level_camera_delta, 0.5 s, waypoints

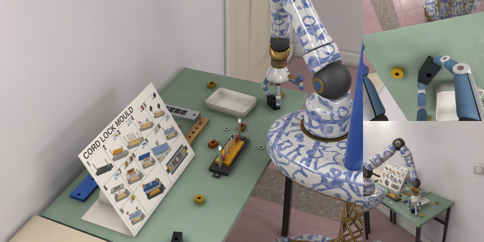R 308 1176 1801, 0 100 0, -92 0 -40, 106, tips 0 -111 126, 33 12 148, -34 13 148. Base. Camera 1209, -3 57 82, 100 5 0

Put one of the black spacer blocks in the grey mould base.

R483455476500490500485t500499500i479497494m521498495 B500500500
